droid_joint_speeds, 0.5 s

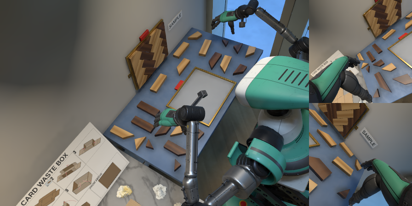R joints 34 73 13 99 76 -74 -10, 568 -481 929, 19 -9 -98, 96 24 16, 96, tips 15 -12 123, 21 106 124, 4 106 125, -13 107 122, -28 104 102. L joints 143 77 -78 128 96 -98 52, 427 247 1051, 0 0 -100, -100 0 0, 96, tips 15 12 123, 21 -106 124, 4 -106 125, -13 -107 122, -28 -104 102. Torso joints 114. Base. Camera 62 665 1990, 43 -41 -81, -81 -57 -14

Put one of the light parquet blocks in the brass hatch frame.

[-0.04, -0.02, 0.12, -0.06, 0.00, -0.32, 0.23, 0.00, 0.000, 0.000, 0.000, 0.000, 0.000, 0.000, 0.000, 0.000, 0.000, 0.000, 0.000, 0.000, 0.000, 0.000, 0.000, 0.00, 0.00, 0.00, 0.00, 0.00, 0.00, 0.00, 0.00, 0.000, 0.000, 0.000, 0.000, 0.000, 0.000, 0.000, 0.000, 0.000, 0.000, 0.000, 0.000, 0.000, 0.000, 0.000, 0.000, 0.000, 0.000, 0.000]
